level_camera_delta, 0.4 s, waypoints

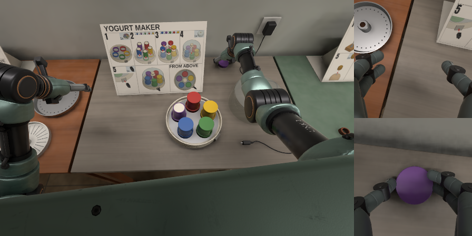R 253 618 673, -1 87 50, 98 -8 17, 48, tips 0 -33 145, 12 28 146, -12 36 147. L -359 437 331, -12 84 53, 98 0 22, 86, tips 0 52 145, 12 -51 147, -12 -51 147. Base. Camera 638, 0 89 47, 100 0 0

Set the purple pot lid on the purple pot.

R496476496500497500484t500512497i500494499m500486498 L500500500500500500501t500500500i500500500m500500500 B500500500
